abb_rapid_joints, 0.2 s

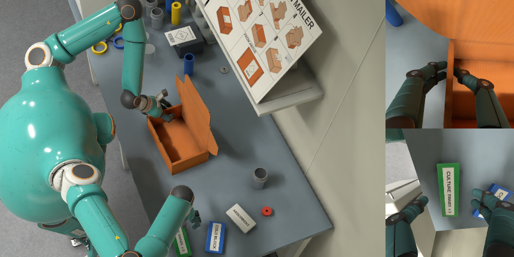R joints 83 106 -85 135 92 -69 52, 303 -360 65, -1 0 -100, 100 -7 -1, 83, tips 0 -51 145, 12 49 146, -12 49 146. L joints 127 33 -126 132 -134 68 57, 428 88 51, 64 7 -76, 10 -99 0, 7, tips 0 12 145, 12 -12 146, -12 -12 146. Torso joints 467. Base. Camera 71 -927 1662, 22 48 -85, 94 -35 4
T_ROB_R: MoveAbsJ [83.4,105.8,-84.8,135.1,92.2,-68.7,51.6], vmax, fine, tool0;
T_ROB_R: g_MoveTo 83.4;
T_ROB_R: Set_thumb [0.0,-51.0,145.4];
T_ROB_R: Set_index [11.5,49.5,146.3];
T_ROB_R: Set_middle [-11.5,49.5,146.3];
T_ROB_L: MoveAbsJ [127.0,33.3,-125.8,132.2,-134.1,68.0,56.9], vmax, fine, tool0;
T_ROB_L: g_MoveTo 7.3;
T_ROB_L: Set_thumb [0.0,12.4,145.1];
T_ROB_L: Set_index [11.5,-12.0,146.3];
T_ROB_L: Set_middle [-11.5,-12.0,146.3];
Set_torso [466.7];
Set_base [0.0,0.0,0.0];

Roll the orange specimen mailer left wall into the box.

T_ROB_R: MoveAbsJ [83.4,105.9,-84.7,135.2,92.2,-68.7,51.6], vmax, fine, tool0;
T_ROB_R: g_MoveTo 83.5;
T_ROB_R: Set_thumb [0.0,-50.8,145.3];
T_ROB_R: Set_index [11.5,49.5,146.7];
T_ROB_R: Set_middle [-11.5,49.8,146.3];
T_ROB_L: MoveAbsJ [126.8,33.2,-125.9,132.1,-134.2,68.0,56.9], vmax, fine, tool0;
T_ROB_L: g_MoveTo 13.9;
T_ROB_L: Set_thumb [0.0,16.4,145.1];
T_ROB_L: Set_index [11.5,-15.9,146.3];
T_ROB_L: Set_middle [-11.5,-16.0,146.2];
Set_base [0.1,0.0,0.0];
